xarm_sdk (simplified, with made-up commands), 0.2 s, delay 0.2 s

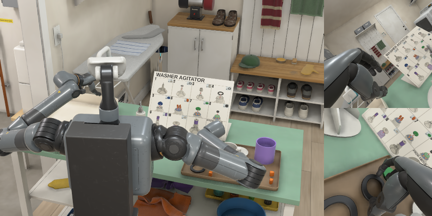R 499 -335 20, 1 0 -100, 97 25 1, 35, tips 17 11 115, 27 82 116, 6 44 64, -13 42 57. L 604 144 290, 45 -34 -82, -66 50 -57, 37, tips 17 -20 124, 26 -73 125, 6 -75 124, -15 -73 121. Base. Camera -1220 -272 1161, 88 7 -46, 8 -100 1
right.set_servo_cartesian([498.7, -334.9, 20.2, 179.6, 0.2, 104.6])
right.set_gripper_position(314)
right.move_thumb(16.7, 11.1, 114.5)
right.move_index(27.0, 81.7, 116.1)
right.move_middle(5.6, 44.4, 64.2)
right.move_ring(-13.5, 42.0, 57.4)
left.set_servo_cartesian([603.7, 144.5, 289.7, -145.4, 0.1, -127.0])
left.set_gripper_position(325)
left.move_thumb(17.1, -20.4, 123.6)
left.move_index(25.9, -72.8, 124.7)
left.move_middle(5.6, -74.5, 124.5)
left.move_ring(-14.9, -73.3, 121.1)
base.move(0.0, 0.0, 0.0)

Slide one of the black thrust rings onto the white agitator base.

right.set_servo_cartesian([498.8, -333.7, 55.8, 179.6, 0.2, 104.6])
right.set_gripper_position(182)
right.move_thumb(17.7, 19.0, 113.7)
right.move_index(26.0, 73.7, 114.9)
right.move_middle(5.6, 45.2, 63.7)
right.move_ring(-13.4, 42.7, 56.0)
left.set_servo_cartesian([604.3, 143.3, 285.7, -144.4, 0.1, -128.0])
left.set_gripper_position(317)
left.move_thumb(17.1, -20.3, 123.3)
left.move_index(25.8, -72.6, 124.4)
left.move_middle(5.6, -72.7, 124.2)
left.move_ring(-15.4, -72.8, 121.1)
